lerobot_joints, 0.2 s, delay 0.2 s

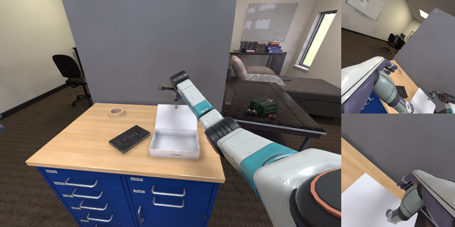R joints 52 37 -9 59 9 -69 31, 665 -561 163, 12 -11 -99, 73 -67 17, 70, tips 15 5 122, 21 90 123, 4 90 123, -13 91 120, -28 90 104. L joints 41 43 -21 129 58 -59 98, 499 63 386, 15 -95 -26, -98 -18 9, 93, tips 15 10 122, 21 -103 119, 4 -105 123, -13 -106 119, -28 -101 98. Torso joints 508. Camera 103 -57 540, 66 -54 -52, -63 -77 0
{"right_j1.pos": 51.5, "right_j2.pos": 37.0, "right_j3.pos": -9.2, "right_j4.pos": 59.2, "right_j5.pos": 9.1, "right_j6.pos": -69.1, "right_j7.pos": 30.5, "right_grip.pos": 75, "right_thumb_x.pos": 15.0, "right_thumb_y.pos": 5.1, "right_thumb_z.pos": 122.3, "right_index_x.pos": 21.3, "right_index_y.pos": 89.6, "right_index_z.pos": 122.6, "right_middle_x.pos": 3.9, "right_middle_y.pos": 90.2, "right_middle_z.pos": 122.9, "right_ring_x.pos": -12.6, "right_ring_y.pos": 91.0, "right_ring_z.pos": 120.0, "right_little_x.pos": -27.6, "right_little_y.pos": 90.1, "right_little_z.pos": 103.9, "left_j1.pos": 41.2, "left_j2.pos": 42.6, "left_j3.pos": -21.4, "left_j4.pos": 128.6, "left_j5.pos": 57.5, "left_j6.pos": -59.4, "left_j7.pos": 98.4, "left_grip.pos": 100, "left_thumb_x.pos": 15.0, "left_thumb_y.pos": 9.7, "left_thumb_z.pos": 122.0, "left_index_x.pos": 21.3, "left_index_y.pos": -103.4, "left_index_z.pos": 119.1, "left_middle_x.pos": 4.0, "left_middle_y.pos": -104.9, "left_middle_z.pos": 122.9, "left_ring_x.pos": -12.6, "left_ring_y.pos": -105.6, "left_ring_z.pos": 119.4, "left_little_x.pos": -28.4, "left_little_y.pos": -101.5, "left_little_z.pos": 98.4, "t1.pos": 507.9}

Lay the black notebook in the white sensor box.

{"right_j1.pos": 43.4, "right_j2.pos": 37.6, "right_j3.pos": -11.2, "right_j4.pos": 75.0, "right_j5.pos": 13.2, "right_j6.pos": -67.6, "right_j7.pos": 27.8, "right_grip.pos": 100, "right_thumb_x.pos": 15.1, "right_thumb_y.pos": -9.7, "right_thumb_z.pos": 122.3, "right_index_x.pos": 21.3, "right_index_y.pos": 103.5, "right_index_z.pos": 118.9, "right_middle_x.pos": 3.9, "right_middle_y.pos": 104.6, "right_middle_z.pos": 123.0, "right_ring_x.pos": -12.6, "right_ring_y.pos": 105.7, "right_ring_z.pos": 119.5, "right_little_x.pos": -28.5, "right_little_y.pos": 100.6, "right_little_z.pos": 98.9, "left_j1.pos": 41.1, "left_j2.pos": 42.6, "left_j3.pos": -21.4, "left_j4.pos": 128.7, "left_j5.pos": 57.4, "left_j6.pos": -59.3, "left_j7.pos": 98.4, "left_grip.pos": 100, "left_thumb_x.pos": 15.0, "left_thumb_y.pos": 9.7, "left_thumb_z.pos": 122.0, "left_index_x.pos": 21.3, "left_index_y.pos": -103.4, "left_index_z.pos": 119.1, "left_middle_x.pos": 4.0, "left_middle_y.pos": -104.9, "left_middle_z.pos": 122.9, "left_ring_x.pos": -12.6, "left_ring_y.pos": -105.6, "left_ring_z.pos": 119.4, "left_little_x.pos": -28.4, "left_little_y.pos": -101.5, "left_little_z.pos": 98.4, "t1.pos": 508.6}
